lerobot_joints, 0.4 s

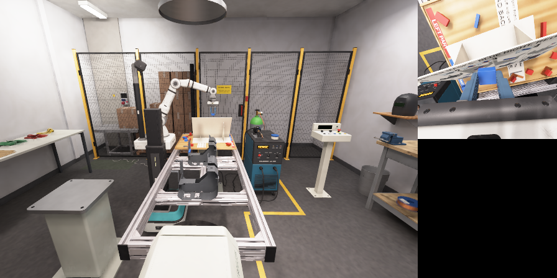R joints 82 20 87 0 72 -73, 133 -539 356, 0 -2 -100, 17 99 -2, 31. Torso joints 605. Base. Camera -1690 -531 638, 96 2 -30, 2 -100 0
{"j1.pos": 82.2, "j2.pos": 20.5, "j3.pos": 86.7, "j4.pos": -0.1, "j5.pos": 71.9, "j6.pos": -72.5, "grip.pos": 28, "t1.pos": 605.2, "forward.pos": 0.0, "left.pos": 0.0, "turn_left.pos": 0.0}

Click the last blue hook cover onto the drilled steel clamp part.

{"j1.pos": 91.9, "j2.pos": 12.3, "j3.pos": 95.1, "j4.pos": -0.2, "j5.pos": 72.1, "j6.pos": -65.6, "grip.pos": 0, "t1.pos": 605.2, "forward.pos": 0.1, "left.pos": 0.0, "turn_left.pos": 0.0}
